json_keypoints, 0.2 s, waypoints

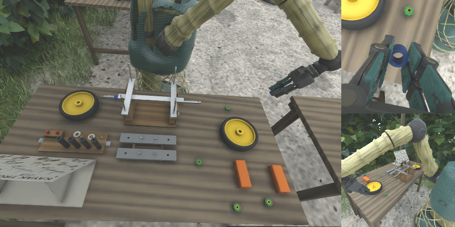R 726 -347 199, -49 -18 -85, -35 94 0, 22. Base. Camera 375 -1086 768, -14 56 -82, 93 35 8
{"arm": {"points": [784.4, -325.1, 301.8, 733.4, -366.8, 199.3, 718.5, -327.0, 199.3]}, "base": [0.0, 0.0, 0.000]}

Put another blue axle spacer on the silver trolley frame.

{"arm": {"points": [758.3, -340.2, 277.0, 691.7, -383.0, 185.3, 680.1, -352.1, 185.2]}}
